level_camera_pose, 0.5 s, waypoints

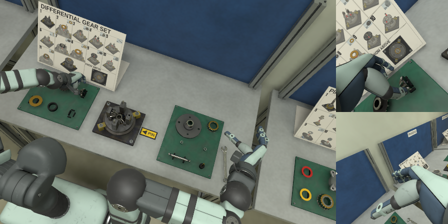R 303 659 271, -16 36 92, 98 0 17, 81, tips 13 -10 103, 18 89 104, 3 90 105, -11 90 102. L -259 1106 641, 17 98 -6, -30 0 -95, 32, tips 13 -8 104, 13 -70 105, 5 -36 62, -8 -34 55. Base. Camera 2039, 12 89 43, 99 -13 0
R576665318484536592598500517081t500500500i500500500m500500500r500500500 L435776410517598494470500405032t500500500i500500500m500500500r500500500 B500500500

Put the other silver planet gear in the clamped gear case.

L435787410519598499470504405033r500500499
